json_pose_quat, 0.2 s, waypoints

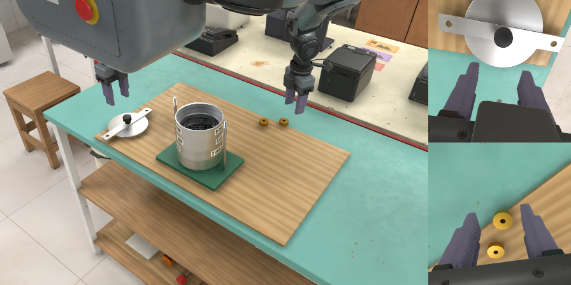R 565 -117 80, 0 0 -100, -49 -87 -1, 50. L 215 319 116, 0 1 -100, -100 0 0, 49. Base. Camera -421 -533 791, 61 46 -64, 61 -80 1
{"right": {"position": [0.565, -0.117, 0.080], "rotation": [0.002, -0.967, 0.253, -0.001], "gripper": 0.050}, "left": {"position": [0.215, 0.319, 0.116], "rotation": [0.001, -0.708, 0.706, 0.003], "gripper": 0.049}, "base": [0.000, 0.000, 0.000]}

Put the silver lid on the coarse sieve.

{"left": {"position": [0.215, 0.311, 0.106]}}
